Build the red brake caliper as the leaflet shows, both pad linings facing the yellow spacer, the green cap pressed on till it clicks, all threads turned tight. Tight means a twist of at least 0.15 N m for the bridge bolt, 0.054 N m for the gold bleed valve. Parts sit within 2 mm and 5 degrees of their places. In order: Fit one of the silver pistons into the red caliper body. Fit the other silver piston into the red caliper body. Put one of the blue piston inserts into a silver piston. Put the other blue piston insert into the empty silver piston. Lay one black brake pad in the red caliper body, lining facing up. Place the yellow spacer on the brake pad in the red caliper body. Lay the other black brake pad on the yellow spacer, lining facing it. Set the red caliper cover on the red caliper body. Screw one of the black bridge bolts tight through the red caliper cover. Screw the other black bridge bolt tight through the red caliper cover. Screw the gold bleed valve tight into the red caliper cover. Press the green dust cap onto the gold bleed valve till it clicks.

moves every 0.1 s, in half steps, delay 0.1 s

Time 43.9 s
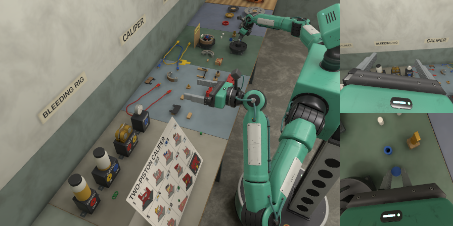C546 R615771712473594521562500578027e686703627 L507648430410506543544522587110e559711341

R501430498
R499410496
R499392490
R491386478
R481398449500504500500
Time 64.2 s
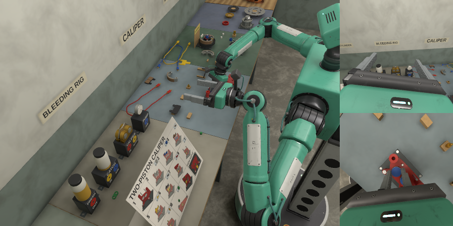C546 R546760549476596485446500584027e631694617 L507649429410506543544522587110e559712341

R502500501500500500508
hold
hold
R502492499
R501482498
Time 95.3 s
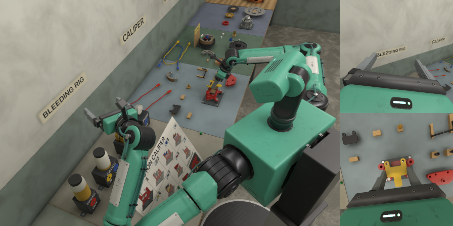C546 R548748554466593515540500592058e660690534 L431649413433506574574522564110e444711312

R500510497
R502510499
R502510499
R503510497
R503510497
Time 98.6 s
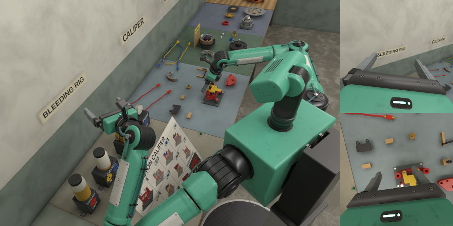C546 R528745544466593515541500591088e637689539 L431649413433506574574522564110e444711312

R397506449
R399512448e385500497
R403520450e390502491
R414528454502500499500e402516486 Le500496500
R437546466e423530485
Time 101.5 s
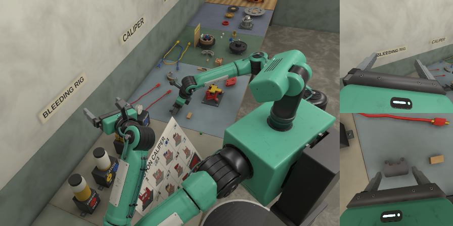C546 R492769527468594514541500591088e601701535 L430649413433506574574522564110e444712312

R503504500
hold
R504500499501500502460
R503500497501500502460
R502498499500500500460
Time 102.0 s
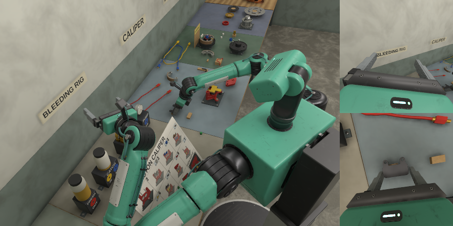C546 R492770526467593515542500591071e601702535 L430649413433506574574522564110e444712312

R502498499500500500490
R503498500500500500490
R503498500500500500490
hold
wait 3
R502482499
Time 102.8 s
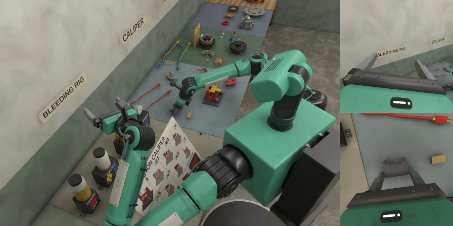C546 R492770527467593515541500591071e601702535 L430649413433506574574522564110e444712312

R503462500
R507436502
R517422505
R544418516e541454513
R572428532e569458516
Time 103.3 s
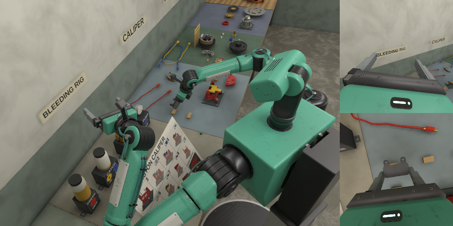C546 R496755528467593515542500591071e606694537 L430649413433506574574522564110e444712312

R595442544e595468516
R604458547
R607470547
R608476549500498500500
R610484550
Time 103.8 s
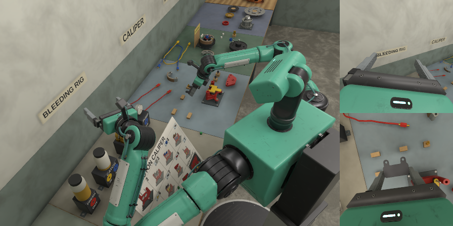C546 R519745539467593515541500591071e628689540 L431648413433506574574522564110e444711312

R608490549e598496485
R600498545499500498500e593496482
R588504540
R565512530
R543516519
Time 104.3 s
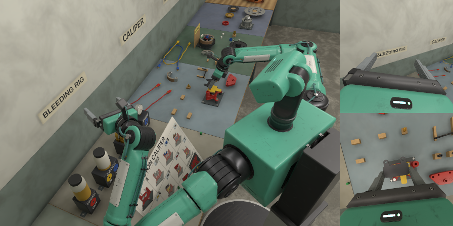C546 R546744552467593514541501591071e657689535 L431648413433506574574522564110e444712312

R522518508
R510514502
R502508499
hold
R500500497
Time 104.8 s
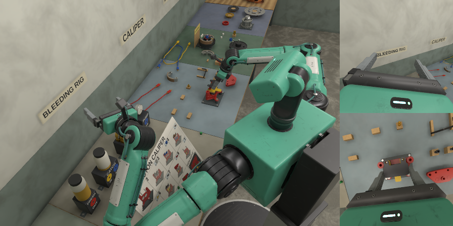C546 R549748553468594514541501591071e660690534 L431649413433506574574522564110e444711312

hold
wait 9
R500500500500498500500
R500504500
R500508500
R502510499
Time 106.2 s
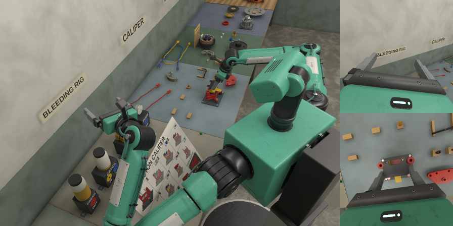C546 R549749553468594514540501592071e659691534 L431649413433506574574522564110e444711312

R502508499
R502508499
R502508499
R502508499
R502498499
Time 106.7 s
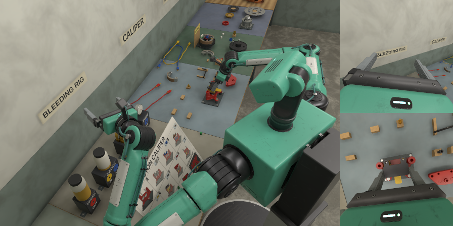C546 R549752553467593514540501592071e659692534 L431648413433506574574522564110e444711312

hold
hold
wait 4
R502500499
R502506499
R502510499
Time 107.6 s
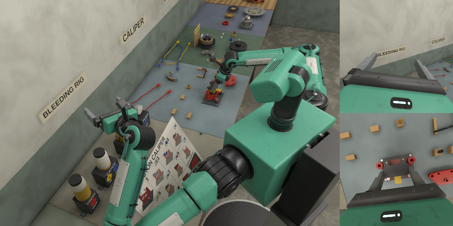C546 R549752553468594514540500592071e659692534 L431648413433506574574522564110e444711312

R502510499
R502508499
R502508499
R502504499
hold
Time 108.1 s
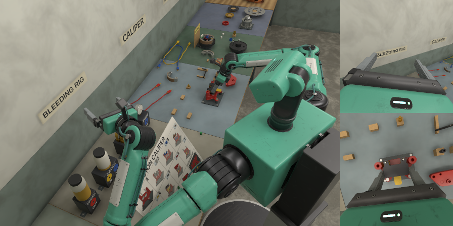C546 R549755553467594514540501592071e659693534 L431648413433506574574522564110e444711312

hold
R502498499500498500510
R502498499500498500507
hold
hold
hold
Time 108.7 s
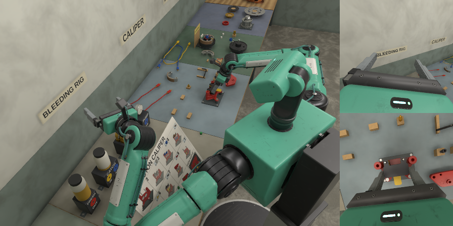C546 R549755553468594513539501592071e659693534 L431648413433506574574522564110e444711312

hold
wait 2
R502490499
R502474499
R503458500
R507450502
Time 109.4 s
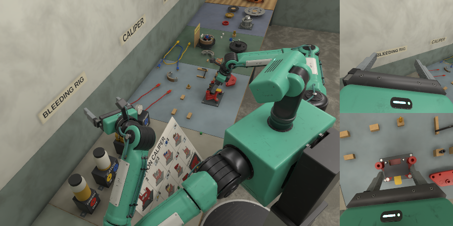C546 R549753553468594513539501592078e659692534 L431649413433506574574522564110e444711312

R513456510500510500500
R521470519500526500500
R529486530502544499496
R541494544502558499500
R550498552500566500495e513494497
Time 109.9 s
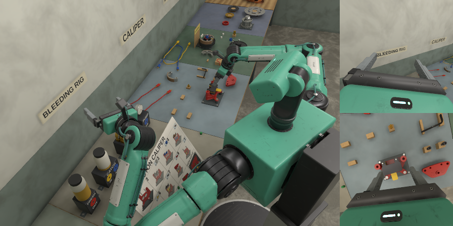C546 R553744559472594521559500581074e662689533 L431648413433506574574522564110e444711312

R555500556500570500500e510494497
R555502556502570499500e504496499
R555508553502570499500e498500501
R554510554500570500500e494500502
R553510553500570500500
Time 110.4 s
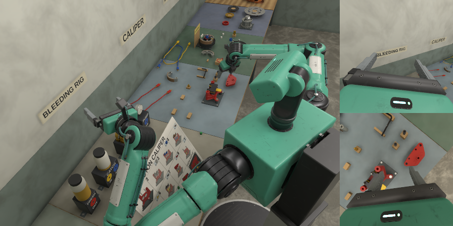C546 R567745573490594533596500529073e664688532 L431648413433506574574522564110e444711312

R551512551500570500500
R546518545500570500500
R541526539502560499500
R533538532502542499500
R523546522500522500500
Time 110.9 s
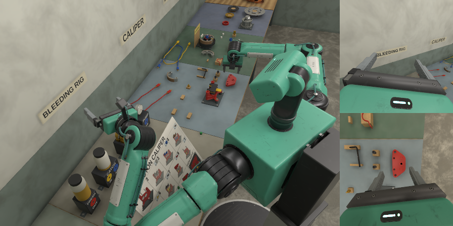C546 R579750586511594533596500471073e660691534 L431649413433506574574522564110e444711312

R510550510500508500500
R506542501
R500528497
R502514499
R502508499
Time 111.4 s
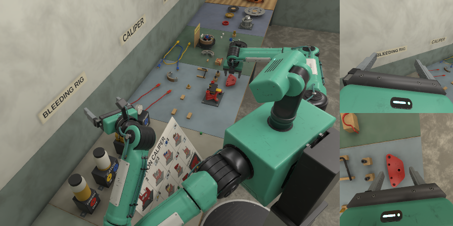C546 R581761588513594532593499464073e659695534 L431648413433506574574522564110e444711312

hold
hold
hold
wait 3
R499510498
R497524500501502502500e490506503
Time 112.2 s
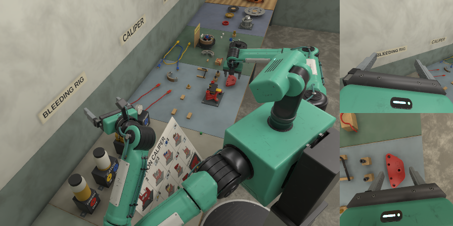C546 R581762588513594533594499465073e659695534 L431648413433506574574522564110e444711312

R497532500e490506503
R500528500
R500522497
R500514497
R500508497
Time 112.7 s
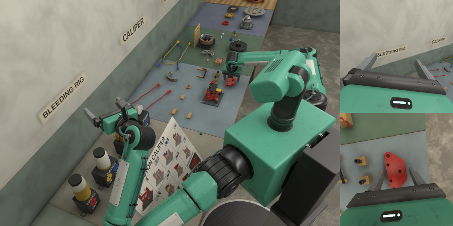C546 R581770588513594533593500464073e658697534 L431648413433506574574522564110e444711312

R502504499
hold
hold
R500496500500500500460
R500496500500500500460
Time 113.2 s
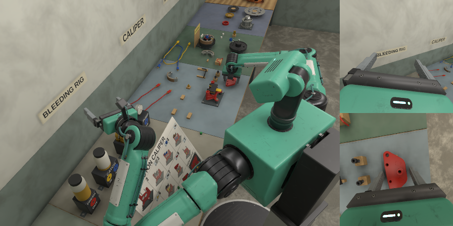C546 R581771588513594533593500464073e658697534 L431648413433506574574522564110e444711312

R502498499500500500460
R502498499500500500490
R502498499500500500490
R502498499500500500490
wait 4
R502482499
R500462497
R498436494
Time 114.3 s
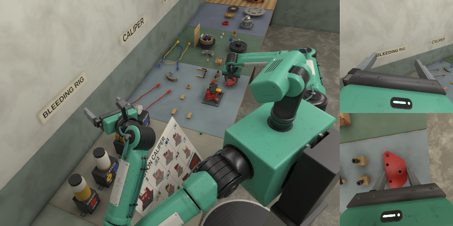C546 R581768589513594533593500464056e658696534 L431649414433506574574522564110e444711312

R493420488
R473412470
R451418449500502500500
R433434433e456474515
R423450423500502500500e444480517
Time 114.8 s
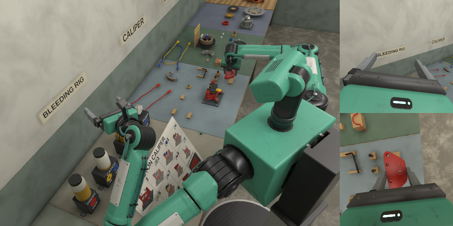C546 R573749581513594533593500463056e654690536 L431648413433506574574522564110e444711312

R419466419500502500500e436488516
R419476419500502500500e427494515
R426488424500502500500e428496512
R434498430499502498500e431502509
R453510448e445506505
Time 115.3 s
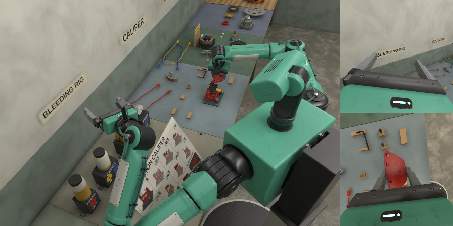C546 R552742560514594533592500461056e637688539 L430649413433506574574522564110e444711312

R470518465500502500500e461508503
R486518483
R498514494
R503508500
R503504500
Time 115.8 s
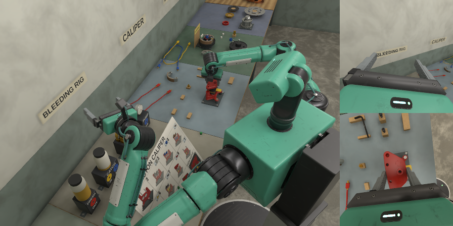C546 R546747554515594532592499460056e632690539 L430649413433506574574522564110e444711312

hold
hold
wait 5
R502500499
R502504499
R502506499
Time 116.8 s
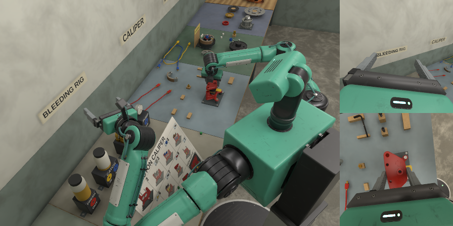C546 R546748554514594532592499460056e632690539 L431649413433506574574522564110e444711312

R502506499
R502508499
R503508497
R503508497
R502508499
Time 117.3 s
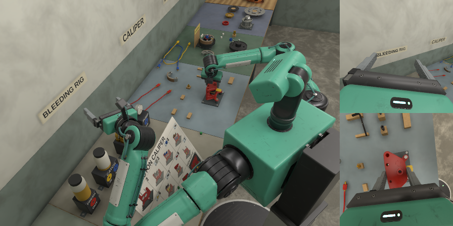C546 R546750554514594532592499460056e631691539 L430649413433506574574522564110e444711312

R502508499
R503506500
R503504500
hold
hold
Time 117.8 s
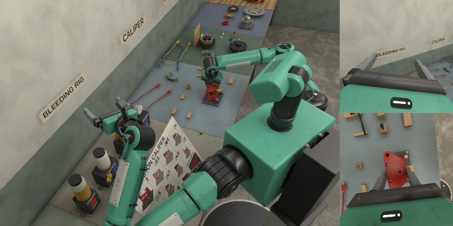C546 R546752554514594532592500460056e631692539 L431648413433506574574522564110e444711312

hold
R503498500500500500500
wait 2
R502498499
R502500499500500500510
R502500499500500500507
R502498499
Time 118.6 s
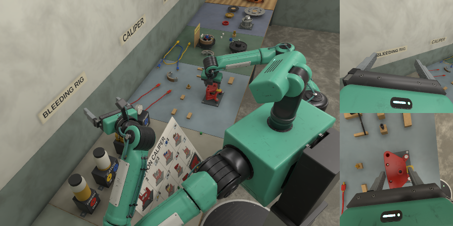C546 R546752554514594532592500460063e631692539 L431649413433506574574522564110e444711312

R504488499
R504474499
R504460502
R504452505499498498494
R505460509499482498500
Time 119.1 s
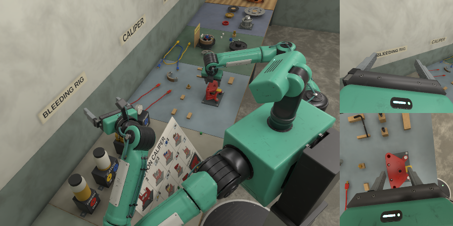C546 R546745555514594532592499461057e632689539 L431649413433506574574522564110e444711312

R505474516496456498490
R507488528492428496500
R510494538489408496489
R511496542489398496500e555494492
R513498541489394496492
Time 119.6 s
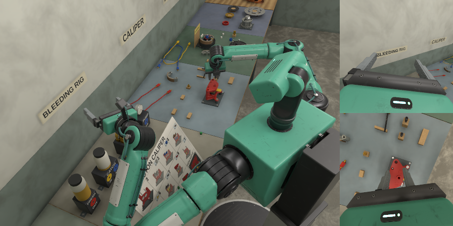C546 R548741563497596529596495526036e643687538 L431649413433506574574522564110e444711312

R511498540489392496500
R513502538489392496500
R514502540492392496500
R513504538493392495500
R513506538495392494500e479502506
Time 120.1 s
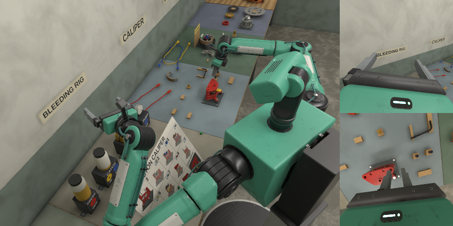C546 R551742574482598508532498595028e648689537 L431648413433506574574522564110e444711312

R513508538501388492500
R514508540508386491500
R516510539511386491500
R514510540511388491500
R514514540510388490500
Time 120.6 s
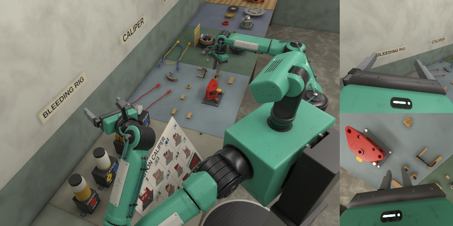C546 R554745585490599497435495576028e641690539 L431649413433506574574522564110e444711312

R512516537510386490500
R511516532510388490500
R511520530509402492500
R510532528506428495500
R510542525503458497500
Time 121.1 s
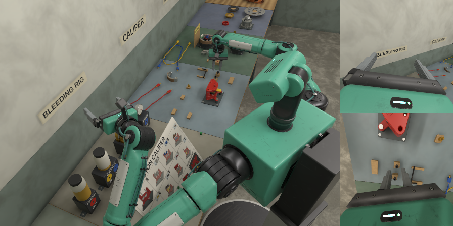C546 R556751594499600499400499496028e633692539 L431649413433506574574522564110e444711312

R506546513
R503540503502496499500e486514501
R502528499e490506500
R502514499
R502506499
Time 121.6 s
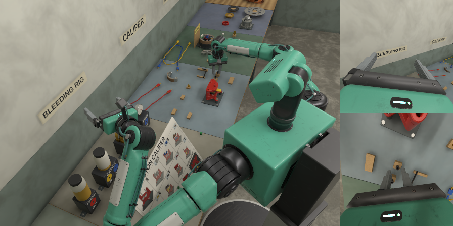C546 R557760596501600500401501488028e631695539 L431649413433506574574522564110e444711312

hold
hold
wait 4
R497512497
R495524497500500503500
R496524498
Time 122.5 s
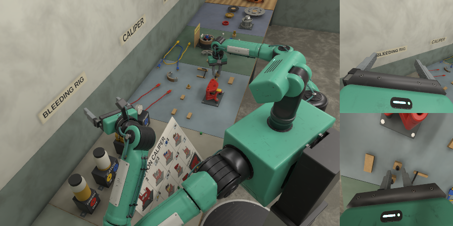C546 R556763595500600500401500488028e630696539 L431648413433506574574522564110e444711312

R500518500
R502510499
R502504499
hold
R502500499500500500472
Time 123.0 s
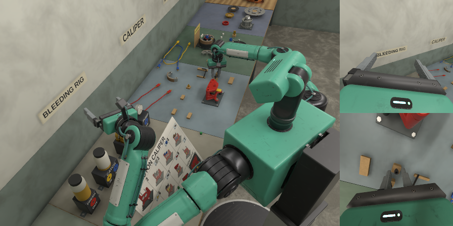C546 R556766596499600500401499488028e630698539 L431648413433506574574522564110e444711312

hold
hold
hold
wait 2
R502480499
R500460497
